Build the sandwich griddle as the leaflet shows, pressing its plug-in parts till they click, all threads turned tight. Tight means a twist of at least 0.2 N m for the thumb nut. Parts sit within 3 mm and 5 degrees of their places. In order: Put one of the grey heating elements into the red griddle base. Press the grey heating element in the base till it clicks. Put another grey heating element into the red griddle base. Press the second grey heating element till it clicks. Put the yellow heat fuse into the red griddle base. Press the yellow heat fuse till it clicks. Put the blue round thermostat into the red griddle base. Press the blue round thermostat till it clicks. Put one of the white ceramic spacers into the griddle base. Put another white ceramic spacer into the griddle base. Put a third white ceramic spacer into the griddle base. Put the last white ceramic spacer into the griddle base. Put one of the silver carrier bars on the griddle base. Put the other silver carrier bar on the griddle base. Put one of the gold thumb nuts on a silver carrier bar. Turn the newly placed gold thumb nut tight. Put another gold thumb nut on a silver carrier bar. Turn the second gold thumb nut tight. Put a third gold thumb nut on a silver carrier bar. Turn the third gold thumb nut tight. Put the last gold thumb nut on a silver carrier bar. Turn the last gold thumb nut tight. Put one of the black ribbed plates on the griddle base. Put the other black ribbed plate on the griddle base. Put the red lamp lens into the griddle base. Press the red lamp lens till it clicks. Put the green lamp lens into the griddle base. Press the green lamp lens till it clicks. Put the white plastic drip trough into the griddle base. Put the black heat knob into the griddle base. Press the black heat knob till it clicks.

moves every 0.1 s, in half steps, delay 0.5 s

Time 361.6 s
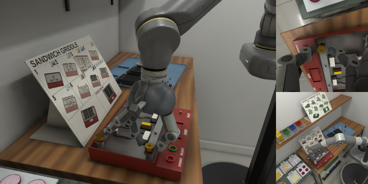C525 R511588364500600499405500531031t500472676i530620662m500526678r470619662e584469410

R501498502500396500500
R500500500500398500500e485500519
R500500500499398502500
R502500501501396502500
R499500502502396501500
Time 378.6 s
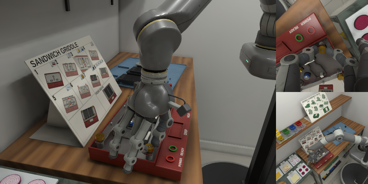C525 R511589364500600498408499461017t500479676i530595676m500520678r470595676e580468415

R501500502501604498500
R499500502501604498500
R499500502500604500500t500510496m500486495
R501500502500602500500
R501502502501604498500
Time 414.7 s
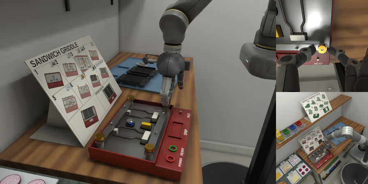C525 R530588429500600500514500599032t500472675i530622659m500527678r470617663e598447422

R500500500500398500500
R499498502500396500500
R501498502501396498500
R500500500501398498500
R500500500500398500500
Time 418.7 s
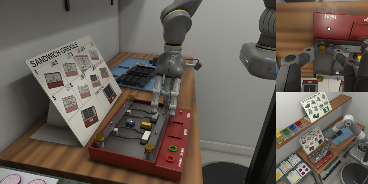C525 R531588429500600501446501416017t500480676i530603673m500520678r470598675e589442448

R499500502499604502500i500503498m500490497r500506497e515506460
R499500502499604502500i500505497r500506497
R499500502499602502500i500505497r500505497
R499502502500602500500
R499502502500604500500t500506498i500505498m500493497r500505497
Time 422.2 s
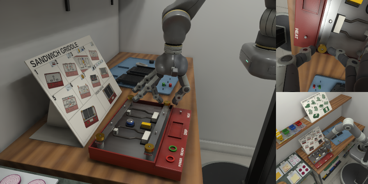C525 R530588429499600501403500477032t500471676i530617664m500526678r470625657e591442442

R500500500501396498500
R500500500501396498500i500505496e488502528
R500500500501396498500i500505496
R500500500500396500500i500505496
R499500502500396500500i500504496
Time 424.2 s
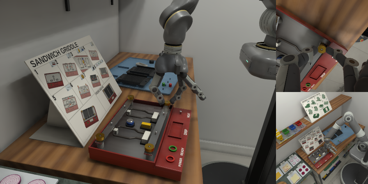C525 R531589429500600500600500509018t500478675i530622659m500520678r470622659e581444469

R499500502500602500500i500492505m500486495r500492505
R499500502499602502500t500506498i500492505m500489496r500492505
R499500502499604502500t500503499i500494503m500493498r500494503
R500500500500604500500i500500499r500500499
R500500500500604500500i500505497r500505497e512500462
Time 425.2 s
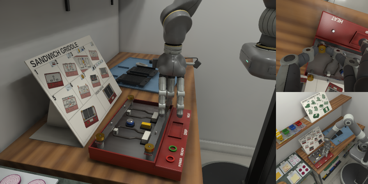C525 R531588429500600501479501402018t500479675i530603672m500520678r470603672e588442451

R502502501500602500500
R500502500500604500500e515506460
R502500501499604502500
R502500501499604502500
R500502500500602500500
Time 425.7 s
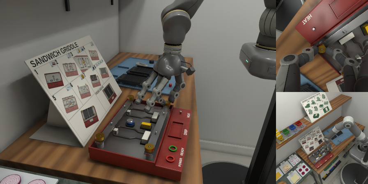C525 R530588429500600500403500474017t500479675i530611668m500519678r470611668e591442442

R500502500500602500500
R500502500500602500500
R502502501500604500500e517518453
R502504501500604500500
R501504498499604502500i500501499m500496498r500501499
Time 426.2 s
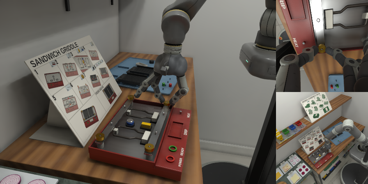C525 R530588429499600500420499560017t500479675i530611668m500519678r470611668e595444432

R501502498499604502500t500501500i500501500m500499500r500501500
R501504498500600500500t500499500i500500501m500501500r500500501
R502504499500566500500t500497500i500499501m500502500r500499501
R501504498500526500500t500495500i500499500m500503500r500499500
Rt500495500m500504500
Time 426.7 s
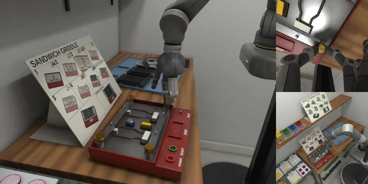C525 R530588429500600500506500600015t500479675i530611668m500517677r470611668e599448420

Rt500495501i500506495m500507501r500506495
Ri500510493m500506501r500510493
Rt500497501i500510492r500510492
R501500502i500507494m500501500r500507494
R501500502i500504497r500504497
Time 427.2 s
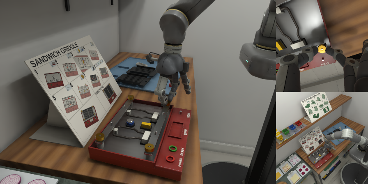C525 R530588429499600500562500578021t500476675i530610668m500520677r470610668e602452414

hold
hold
R500500500500460500500
R500500500502420499500
R499498502501406498500i500501499r500501499
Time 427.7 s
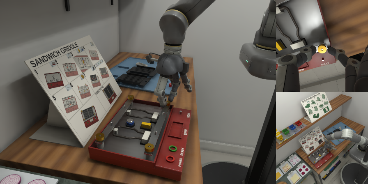C525 R531589429499600500562500579031t500472676i530619662m500526678r470619662e602452414

R499498502500404500500
R500498500500406500500
R502498501500408500500
R500498500500406500500
R500500500501406498500
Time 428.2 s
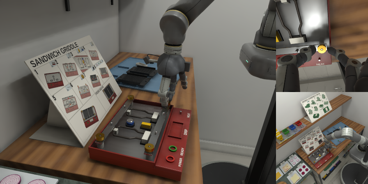C525 R531589429500600501527499596031t500472676i530624657m500526678r470624658e599449420

R500500500501406498500e486492529
R500500500500408500500
R500500500500408500500
R501500502501406498500
R499500502501406498500
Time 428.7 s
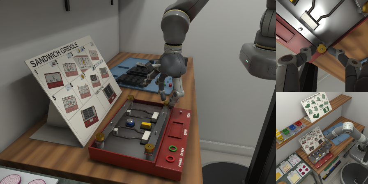C525 R531588429499600501440499580031t500472676i530625657m500526678r470625657e595444431

R500502500500414500500t500498500m500502500
R500506500500446500500
R502508501
R500506500
R500502500
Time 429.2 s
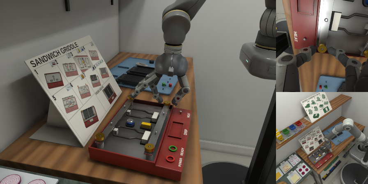C525 R531589429500600501400500493031t500472676i530625657m500526678r470625657e592442440

hold
hold
Rt500506500m500492500
Rm500490500
Rm500495500
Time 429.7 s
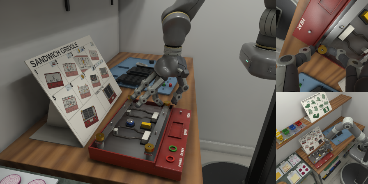C525 R531590429499600501405500470035t500470676i530625657m500528678r470625657e590443442

Rt500506500
Rt500503499i500499501m500495498
Rt500511496i500495504m500481493r500495504
Rt500520491i500493506m500467485r500493506
Rt500524489i500492506m500462481r500492506
R502498501500512500500t500522490i500492506m500465482r500492506
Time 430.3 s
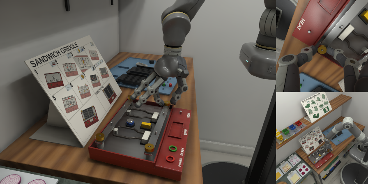C525 R531590429499600501405500470023t500476676i530625657m500522678r470625657e590442442

R502498501500536500500i500492506m500465483r500492506
R502498501500554500500t500521491i500492505m500466483r500492505
R502498501500558500500i500492505m500467484r500492505
R502498501500558500500i500492505r500492505e511504476
R500498500500558500500t500520492i500492505r500492505
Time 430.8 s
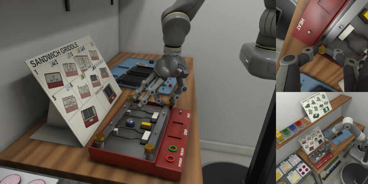C525 R531590429499600501403499477017t500479675i530615665m500519677r470615665e590443442

R500498500500558500500i500492505m500468485r500492505
R500498500500558500500t500519492i500492504r500492504
R500498500500546500500
R500498500500522500500
hold
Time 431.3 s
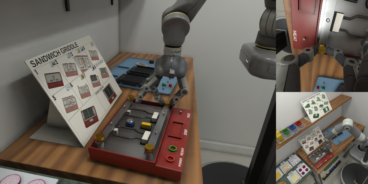C525 R531590429500600501404499527017t500479675i530603672m500519677r470604672e592444436

hold
hold
Rt500515495i500499500m500476490r500499500
Rt500505498m500491497
Rt500499500i500501500m500501500r500501500
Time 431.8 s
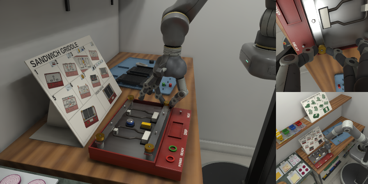C525 R531590429500600501416499555017t500479675i530596676m500519677r470596676e593444433

Rt500498500i500501500m500502500r500501500
Rt500497500m500503500
Rt500496500m500503500
Rt500494500i500514492m500506500r500514492
Ri500518489r500517490
Ri500522486r500516490
Ri500516489r500514490
R500500500500496500500i500510492r500511492
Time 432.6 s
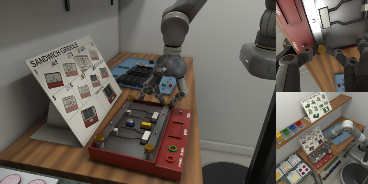C525 R531590429500600501417499555024t500475675i530596676m500523678r470596676e593444433

R502500501500468500500r500509493
R500498500500438500500i500502498
R499496502500424500500
R499494502500422500500i500503497
R502496501500422500500i500505496r500501499
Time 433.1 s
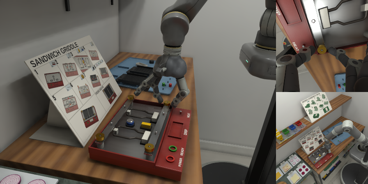C525 R531590429500600501417499555035t500470676i530621660m500528678r470617663e593444433

R500496500501428498500
R500502500501456498500
R500508500e495504497
Re498504493
R500502500
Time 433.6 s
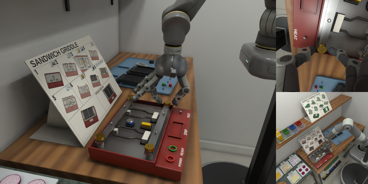C525 R531589429499600501400499497035t500470676i530620661m500528678r470624658e591442441

hold
hold
Rt500503500i500501499m500496500
Rt500507500m500493500
Rt500508498i500499500m500487496r500498502
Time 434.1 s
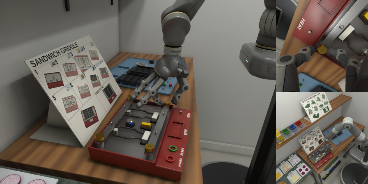C525 R531590429500600501405500470035t500470676i530623658m500528678r470624657e590443442

Rt500502500i500502498m500497500r500501500
Rt500503501m500501501
Rm500502501
Rt500504500
Rt500508497i500502498m500485495r500499501
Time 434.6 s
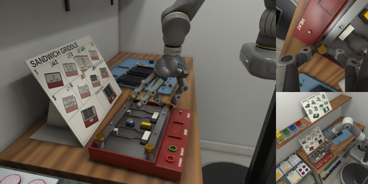C525 R531590429500600501405500470023t500475675i530622660m500522677r470624657e590443442

Rt500520491i500499501m500467485r500496503
Rt500529486i500495504m500455475r500492506
R500498500500502500500t500526487i500492506m500460478r500492506
R502498501500516500500t500525488i500492506m500462480r500492506
R502498501500532500500t500523490i500492506m500465482r500492505
R500498500500540500500t500522490i500492505m500466483r500492505
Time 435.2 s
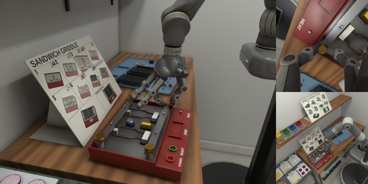C525 R531590429500600501405500470019t500478675i530621660m500521678r470623658e590443442

R500498500500538500500t500521491i500495503m500466484r500492505
R500498500500524500500i500497502m500467484r500492505
Ri500495503r500492505
Rt500520492i500496502m500468485r500491504
Ri500498501
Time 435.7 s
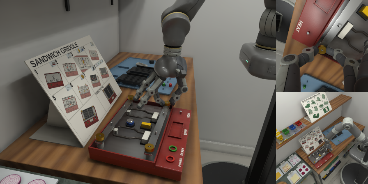C525 R531590429500600501401500489017t500479675i530609670m500520677r470609668e591443440

Ri500498501m500469486r500495502
Rt500519492i500497501
Rt500510496i500498501m500484494r500500501
Rt500501500i500502499m500499500r500501499
Rt500499500m500501500r500501499
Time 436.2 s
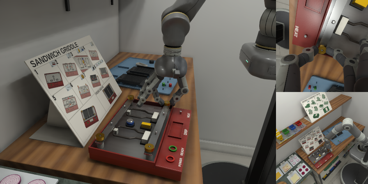C525 R531590429500600501400500499017t500479675i530603673m500520677r470596675e591443439

Rt500497500m500502500
Rt500497500m500503500
Rt500494500i500506496m500505500r500508496
Rt500494500i500514491m500505500r500518490
Rt500496500i500514490r500518490
Ri500512491r500514491
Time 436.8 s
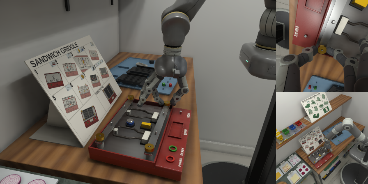C525 R531590429500600501400500499023t500476676i530603673m500522678r470596675e591443439

Ri500505496r500512491
R502494501i500504496r500509493
R502480501i500505496r500506495
R499460502i500506495
R499440502r500501499
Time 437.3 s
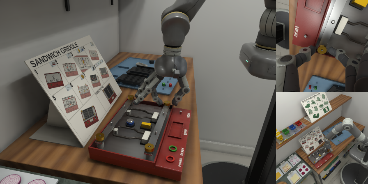C525 R531590429500600501400500500034t500470676i530616665m500528678r470615665e591443439

R500440500
R500454500
R500474500500500500500
hold
hold
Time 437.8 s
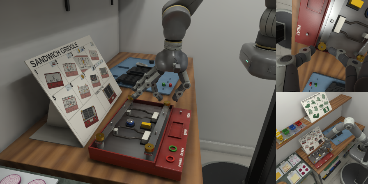C525 R531582429500600501400500500034t500470676i530624658m500528678r470624658e596439441

R500500500
hold
Rt500496501i500499501m500503501r500499501
R500500500t500481505i500491507m500518504r500491507
Rt500459506i500479515m500540505r500479515
Rt500446500i500472517m500547500r500472517
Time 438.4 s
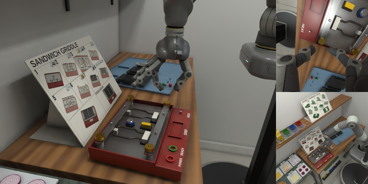C525 R531575429499600501400499500034t500470676i530624657m500528678r470624657e600437444

Ri500476513m500543495r500476513
Rr500485507
Rt500487495m500513497
hold
hold
R497500510500496500500t500505499i500491501m500491500r500490501
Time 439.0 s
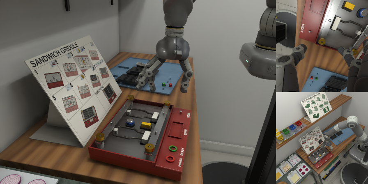C525 R531575429499600501400499500121t500427682i530601674m500571682r470601673e600437444

R492500523500492500500t500511500i500487501m500488500r500487501
R482502543500484500500t500511500i500489500m500490500r500488500
R475504564500474500500t500509499i500490499m500490499r500490499
R467504584500466500500t500507499i500492499m500497499r500497499
R462504597500460500500t500506500i500497500m500497500r500496500
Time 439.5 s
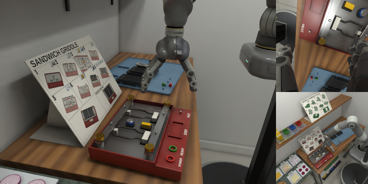C525 R530575430499600501400499499152t500411676i530588678m500588679r470588678e600437444

R458504605500458500500t500500501i500499500m500498500e464512540
R457504609500456500500t500510503i500492501m500490501r500490501
R457506609500456500500t500502500i500498500m500497500r500498500
R457506609500456500500t500512501i500494501m500494501r500494501
R457506609500456500500t500498498i500503499m500502499r500503499
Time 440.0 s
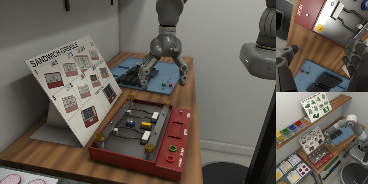C525 R524576446499600501403500476126t500424676i530572678m500574678r470573678e594437452

R459504607500456500500
R457504609500454500500i500503499
R457506609500456500500r500502500
R460510605499458502500m500501500
R462514597501460502500
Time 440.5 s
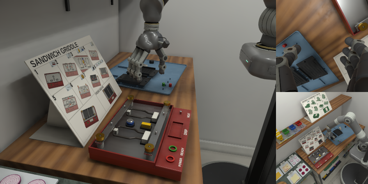C525 R511577478500600500424500435112t500432677i530567679m500567679r470567679e583442467

R469528579502472501500
R476542558500484500500
R485540533499492502500e477530517
R493528517e487516503
Re494506500
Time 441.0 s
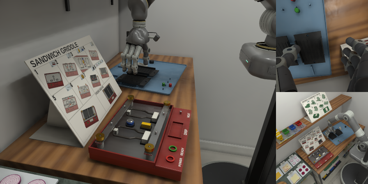C525 R501579505500600499454500411119t500428676i530570678m500570678r470571678e574451484

R500504500502500501500
hold
hold
R502512501
R503526503
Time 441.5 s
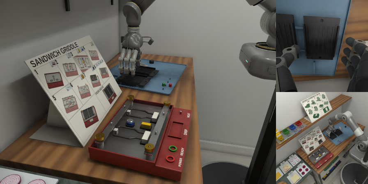C525 R496588516500600499464500407119t500428676i530570678m500571678r470571678e569458489

R503538503
R503540503499502502500
R502536501
R500528500
R500514500
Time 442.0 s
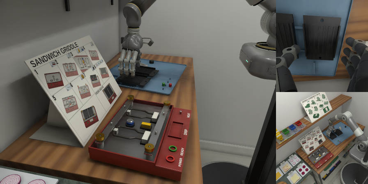C525 R496590516500600500464500407119t500428676i530570678m500571678r470571678e567459489

hold
hold
R500500500t500505500i500495500m500495500r500496500
Rm500494500r500495500
Ri500495500m500494500r500495500
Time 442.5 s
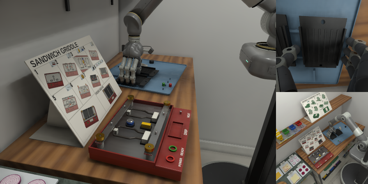C525 R496599517500600500464500407119t500428676i530570678m500571678r470571678e565463491

Rt500498500i500494500m500499500r500495500
Rt500499500i500499500m500499500r500499500
Rt500508502i500496501m500495501r500497501
Rt500519501i500493501m500490501r500493501
Rt500525501i500489501m500487501r500489501
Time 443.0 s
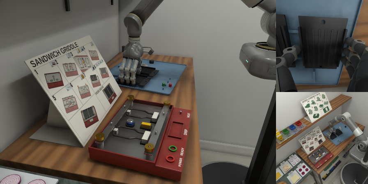C525 R497600517500600500464500407113t500431676i530567678m500567678r470567678e565463491

hold
Rt500524499i500487500m500485500r500487500
hold
hold
Rt500524500
